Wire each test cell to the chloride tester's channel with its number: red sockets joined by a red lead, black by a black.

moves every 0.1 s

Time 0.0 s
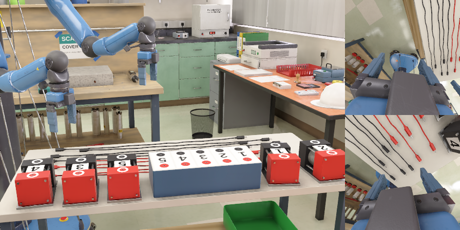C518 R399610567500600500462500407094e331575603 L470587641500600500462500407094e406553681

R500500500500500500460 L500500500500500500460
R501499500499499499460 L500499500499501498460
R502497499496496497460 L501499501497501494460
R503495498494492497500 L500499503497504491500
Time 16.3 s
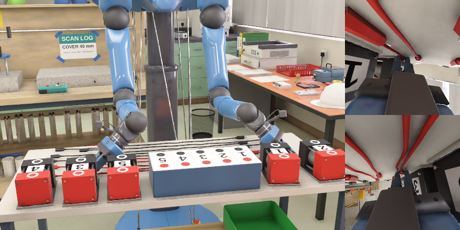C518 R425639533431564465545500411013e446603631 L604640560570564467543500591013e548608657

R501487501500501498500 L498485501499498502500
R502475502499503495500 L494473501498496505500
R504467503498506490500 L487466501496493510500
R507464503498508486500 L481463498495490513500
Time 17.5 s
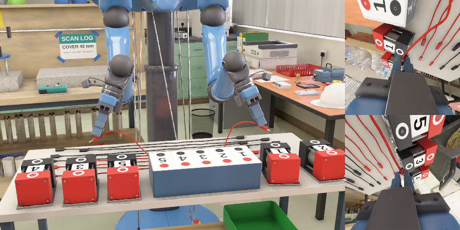C518 R436604529467590471507472404013e445593615 L568604550538589473494531595013e545596634

R512484489495508485500 L455483480493491514500
R512486488495508485500 L454485479493490514500
R513487488496508485500 L454487479494490515500
R513489488497508485500 L453490478495490515500
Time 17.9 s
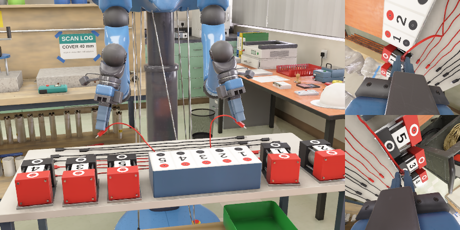C518 R441598524484593468487466407013e443588609 L548598541522593469472536589013e539589626

R513491488499508485500 L452491478495490515500
R513493487500508485500 L452493477496490515500
R513495487501508485500 L453495477497490515500
R513498487501509485500 L454497477496489515500
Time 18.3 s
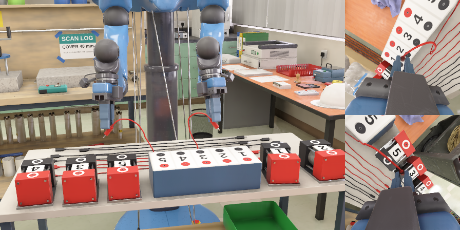C518 R447595518502595469468471410013e441583604 L526595531506594467451532581013e533581619

R513499486501509485500 L455499476495489515500
R512501486500508485500 L458501477495490515500
R511503486499508485500 L460503478495490515500
R511505486498509485500 L463505478494489515500
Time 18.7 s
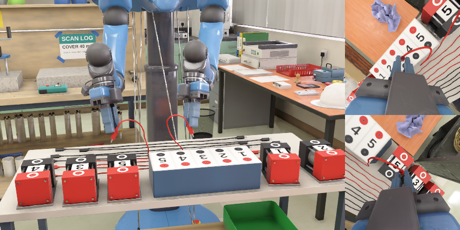C518 R452597511519593467451481415013e438579601 L507596521491591461432523570013e528576616

R511506486498509485500 L466507478494489515500
R510509487498509485500 L471510480494490514500
R509511487497509485500 L474511481494490514500
R508512488497509486500 L479512483494490514500
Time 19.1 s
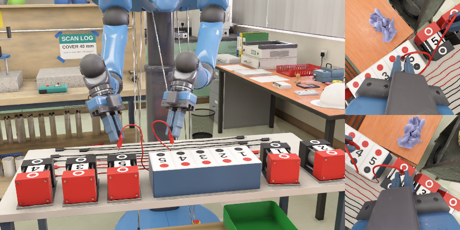C518 R456601505535585460436491424013e436581602 L494601512478585451418511556013e525574615

R506513490497508487500 L485512486494490513500
R504512492498506489500 L490513489495492511500
R503512494499505491500 L494513491496494509500
R502511495499504494500 L497511493497495506500
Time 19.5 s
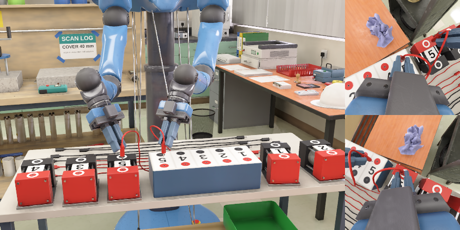C518 R458607501544578455428500430013e434583604 L490607508472577443411501546013e525576617

R502510496499502497500 L499510496
R501507498 L500508498
R500505500 L500505499500500500500
R500503500 L500503500
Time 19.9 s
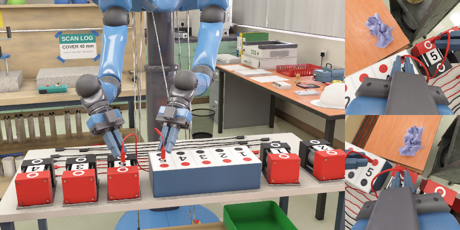C518 R458610500544577454428500431013e434584605 L489610506472577442410500544013e525577617

R500502500
L501501500
L501500500
hold
hold
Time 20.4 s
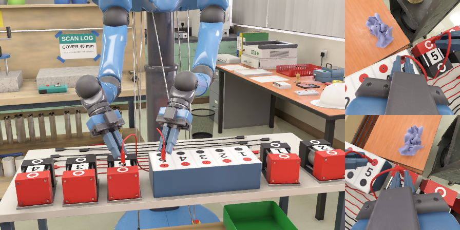C518 R458610500544577454428500431013e434584605 L490610506472577443410500545013e525577617

hold
hold
L500499501
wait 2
R499500500 L501499500498500498500
R498501500499500499500 L502498500497500496500
R498502501 L501500500498500497500
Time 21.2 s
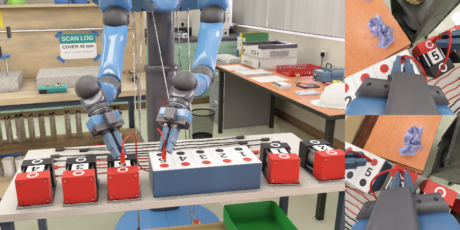C518 R458611500545576453428500431013e434584605 L490610506474576441411504544013e524578618

R499504501 L500503500
R500505500 L500505501
R500506500 L500506500
R500506500 L500506500
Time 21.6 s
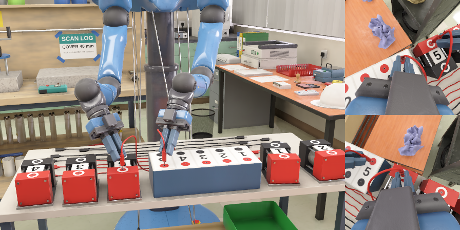C518 R458613500545576453428500431013e434585606 L490612506474576440411505544013e524578618

R500506501 L500506500
R500504501
L500503501
hold
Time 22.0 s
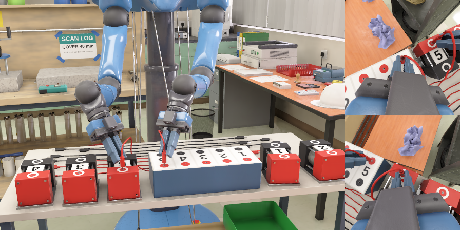C518 R458614500545575452428500431013e434585606 L490613506474576440411505544013e524578619

hold
hold
R500508500502500501500 L500509500502500499500
R500514500 L500515500
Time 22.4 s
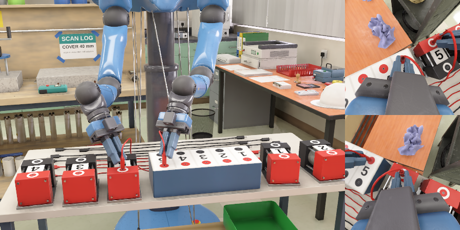C518 R458615500545576453428500431013e434585606 L490614506475576440411505544013e524578618

R501516500502500502500 L500517500502500499500
R501520500503500502500 L500520500504500499500
R501521499504500502500 L500522499
R501520499 L501522499505500498500
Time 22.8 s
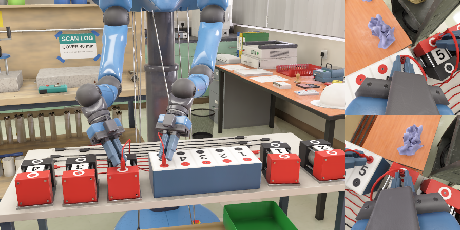C518 R458617500544576452427499431013e434585606 L490616506474575440411505544013e524577618

hold
R501517499 L501518500
R500511499 L501512500503500499500
R500504500503499501500 L501506500
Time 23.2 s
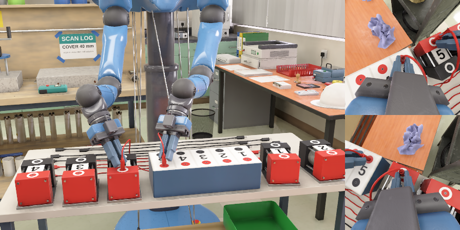C518 R458617500544576453427499431013e434585606 L490616506474576440411505545012e524578618

R500501500502500500500 L501502500502500499500
R500498500501500500500 L501500501
R500498500500500500500 L501499501
L501499501500500500500
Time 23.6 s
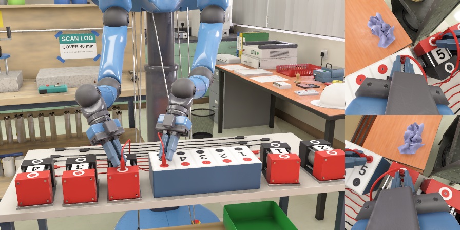C518 R458617500545577454428501431013e434586606 L490616506475577441411505545012e524578618

hold
hold
R500498500500500500510 L501499501500499500510
R500498500499500500509 L501499501500499500509
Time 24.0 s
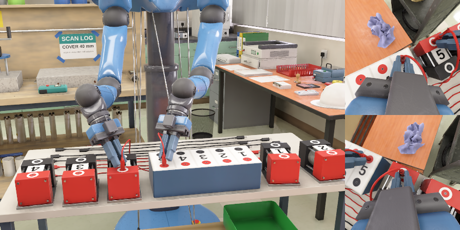C518 R458617500545577454428501431013e434585606 L490616506475576441410505544012e524578618

hold
hold
hold
hold
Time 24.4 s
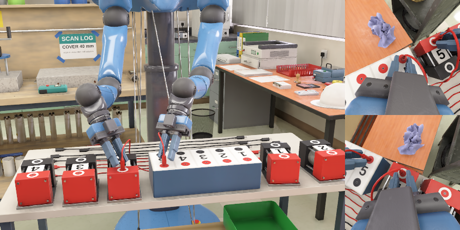C518 R458617500544576453428500431022e434585606 L490616506475576441410505544021e524578619

R497496503 L501495504500501499500
R493486509501500501500 L505486511501501499500
R488480514502498505500 L510480517503502496500
R484480516503494511500 L515480522507505491500
